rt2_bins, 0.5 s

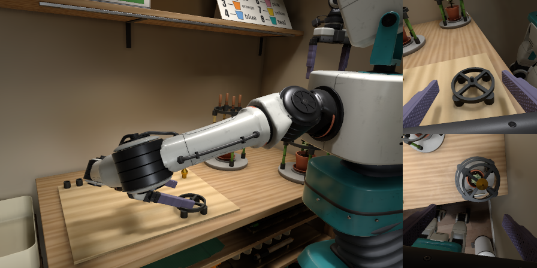R 440 -160 431, 0 0 -100, 0 -100 0, 128. L 314 407 71, 18 -89 -43, -98 -19 -1, 122. Base. Camera -413 571 483, 92 -28 -28, -28 -96 5

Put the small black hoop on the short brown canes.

0 128 128 128 128 128 128 0 126 129 121 128 129 129 13 128 128 128
